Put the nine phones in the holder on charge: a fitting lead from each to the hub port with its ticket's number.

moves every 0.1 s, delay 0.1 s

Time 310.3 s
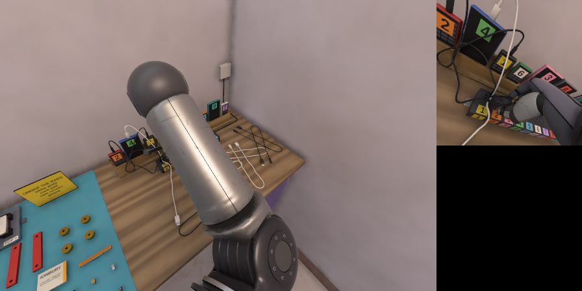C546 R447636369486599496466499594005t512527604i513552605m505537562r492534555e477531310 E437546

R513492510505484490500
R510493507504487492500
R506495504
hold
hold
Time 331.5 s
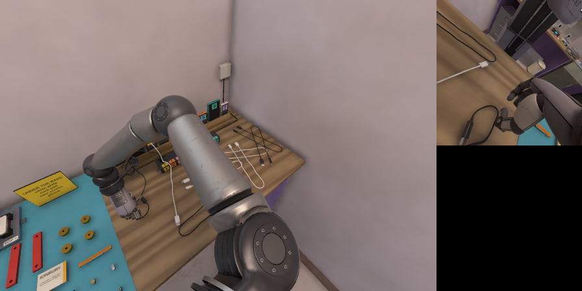C546 R432641312500597524563519424010t514522590i515552591m505536562r492534555e474552320 E437546

R501502505518449494500t500502500i500501500m500501500r500500501
R501503506518450491500t500503499i500498499m500500499r499500500
R501503507518450489500t500501501i499502501m500500501r500500501
R500503508518451487500e477495473
R499503508517451485500
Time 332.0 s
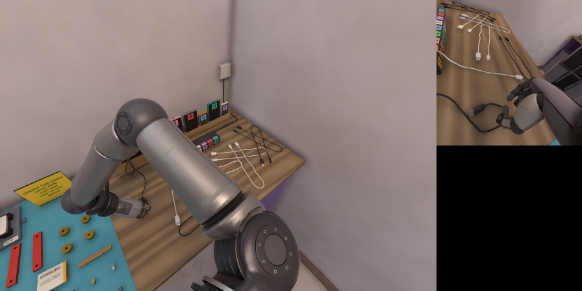C546 R432642316486589544598518496006t515526590i515552591m506536562r492534555e463547308 E437546

R499504508516451484500i500501500
R499505508515452482500
R498505508513454482500e484501476
R498506508511458482500e487503480
R499510507508467486500e490506487
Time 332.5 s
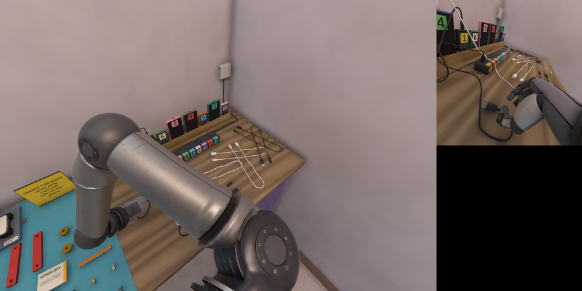C546 R431645321475584548576487564007t515526591i515553592m506537562r492534556e455547297 E437546

R499512505505478490500
R499509502503488495500
hold
R501501500
hold
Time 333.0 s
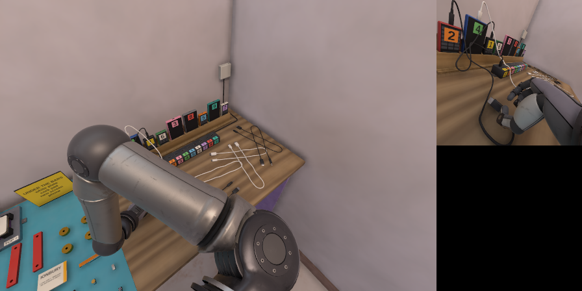C546 R430648322472584546560477577007t515526591i515553592m506537562r492534556e453550294 E437546

hold
R500499499
hold
R497502501501499500500
R492509506504497501500
R490513508506497502500
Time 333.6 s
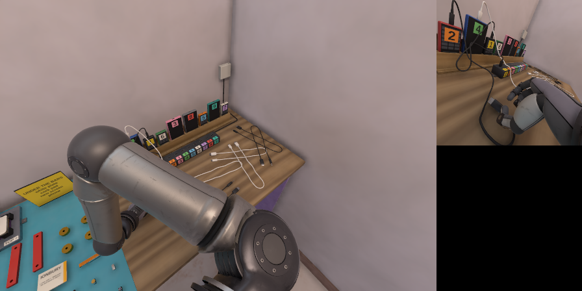C546 R429649323472583547559476577007t515526591i515553592m506537562r492534556e452551294 E437546

R494513506
R499510504
R503507503
R504506504
R504505504499500501500
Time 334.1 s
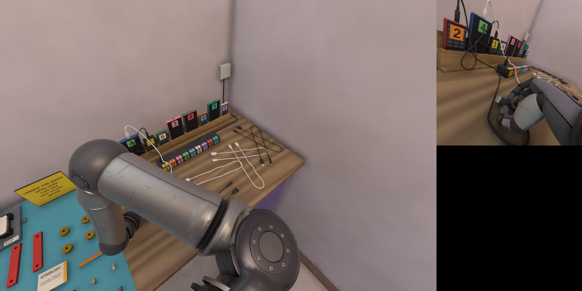C546 R428654326470581550558474577007t515526591i515553592m506537562r492534556e450557293 E437546

R503504504497500502500
R503503503495500503500
R503501502495500504500
Re505498508
R501500500
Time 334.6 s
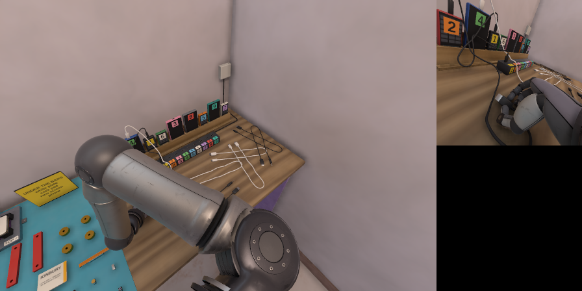C546 R429656327466582546559481578007t515526591i515553592m506537562r492534556e452556296 E437546

hold
hold
hold
hold
hold
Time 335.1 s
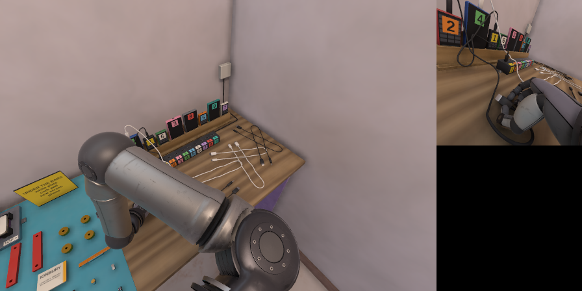C546 R429655327466582545559481578007t515526591i515553592m506537562r492534556e452555297 E437546

R501499500
hold
hold
hold
hold
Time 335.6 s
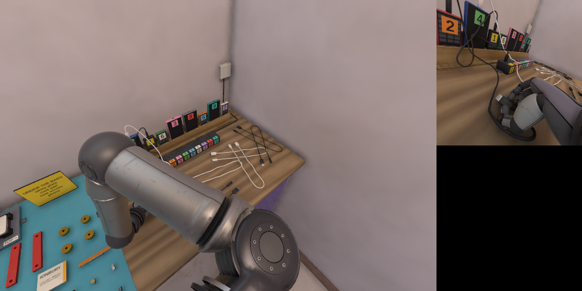C546 R429655327466582545559481578007t515526591i515553592m506537562r492534556e452555297 E437546

hold
R500500500499500501500
R500501500497500502500t500504500i500496500
R501501500496500503500t500505500i500495500
R501501500496500503500t500500499i500499500
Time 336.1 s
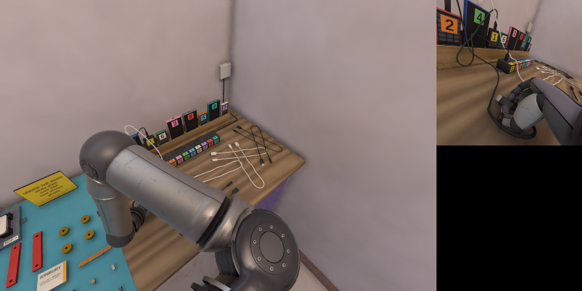C546 R429656328464583543560485579004t515527591i515552592m506537562r492534556e453555298 E437546

R501501499496500503500t500502498i501497498m500500499r500500499
R501502499496500503500t500503498m500500497r500500497
hold
R500501499498500501500m500500497r500500498
R500501499m500500497r500500498
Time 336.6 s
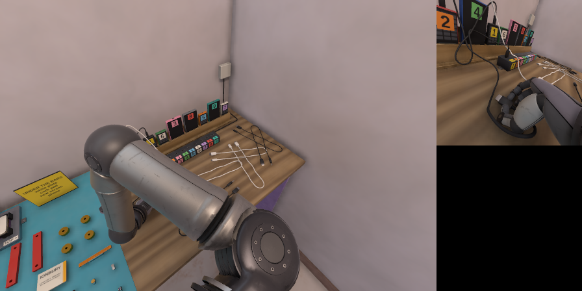C546 R429656327461584539560491579004t515527590i515552592m506537559r492534553e454554300 E437546

hold
hold
Rt500506498i501493497r500501499
Rt501511495i502489494m500500499r500501499
Rt501515493i502486492m500500498r500501498
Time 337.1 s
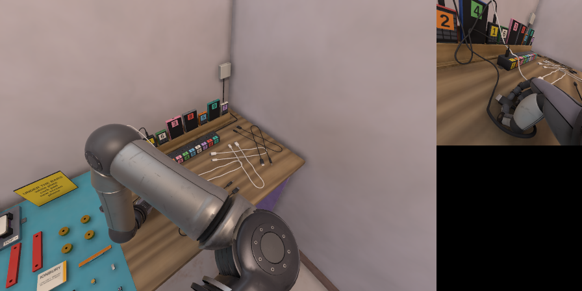C546 R429656327461584538560491580004t515527590i515552592m506537557r492535551e454553300 E437546

R500500499m500500498
R500496499i500486492m500500498r500500498
R501492499m500501498r500501498
R501485499
R500480499t503511495i501489495m500501498r500501498
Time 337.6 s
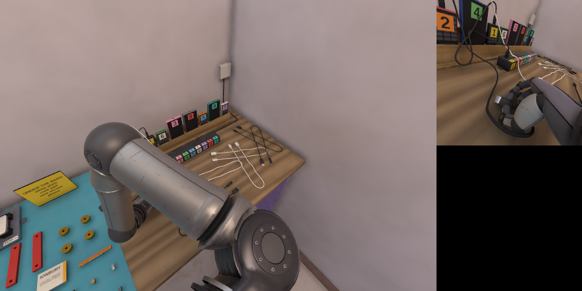C546 R430654327461584538560491580003t513528591i516550591m506537554r492536548e455551299 E437546

R500484499t502508496i501494498
R500491499
hold
hold
hold
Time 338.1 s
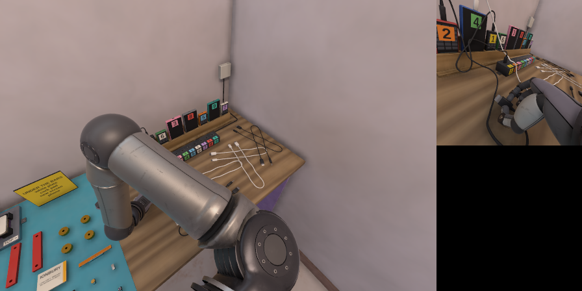C546 R430650327461584538560491580004t513527592i516548590m506538552r492536546e456548299 E437546

hold
hold
R500506499498500499500e502505507
R500512499496500497500e501509508
R500515500496500497500
R500513499
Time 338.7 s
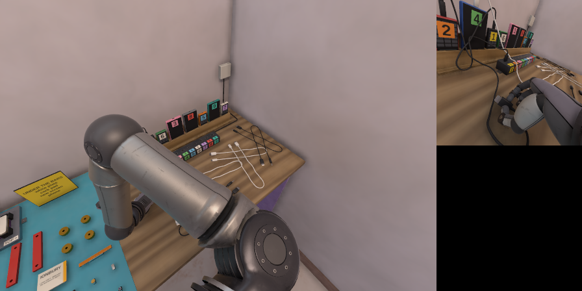C546 R429653327463586536560492580004t513527592i516548590m506538552r492536546e456550301 E437546

R500509499499500500500
R501506498
Rt502510495i501494498
Rt502512493i501492497
R500499499t501513493i501491497
